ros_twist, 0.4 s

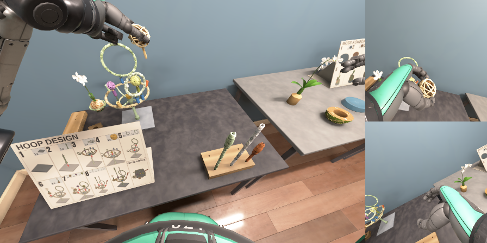R 408 -380 486, 29 79 -54, 94 -34 0, 53, tips 15 13 124, 24 81 125, 7 81 125, -10 40 66, -21 39 59. L 503 138 534, 55 -58 -59, -77 -64 -9, 50, tips 15 -14 124, 24 -78 125, 6 -80 125, -10 -43 56, -22 -42 51. Base. Head 3 45. Camera 110 4 638, 66 3 -75, 4 -100 0

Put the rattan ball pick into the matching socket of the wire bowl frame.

right_twist: {linear: {x: 0.000, y: 0.000, z: 0.000}, angular: {x: 0.00, y: 0.00, z: 0.00}}
right_gripper: {position: 0.053}
right_thumb: {thumb_x: 0.000, thumb_y: 0.000, thumb_z: 0.000}
right_index: {index_x: 0.000, index_y: 0.000, index_z: 0.000}
right_middle: {middle_x: 0.000, middle_y: 0.000, middle_z: 0.000}
right_ring: {ring_x: 0.000, ring_y: 0.000, ring_z: 0.000}
right_little: {little_x: 0.000, little_y: 0.000, little_z: 0.000}
left_twist: {linear: {x: 0.027, y: 0.233, z: -0.008}, angular: {x: -0.07, y: -0.05, z: 0.59}}
left_gripper: {position: 0.035}
left_thumb: {thumb_x: 0.000, thumb_y: 0.000, thumb_z: 0.000}
left_index: {index_x: 0.000, index_y: 0.000, index_z: 0.000}
left_middle: {middle_x: 0.000, middle_y: 0.000, middle_z: 0.000}
left_ring: {ring_x: 0.000, ring_y: 0.000, ring_z: 0.000}
left_little: {little_x: 0.000, little_y: 0.000, little_z: 0.000}
cmd_vel: {linear: {x: 0.000, y: 0.000}, angular: {z: 0.000}}
head: {pan: 0.00, tilt: 0.00}
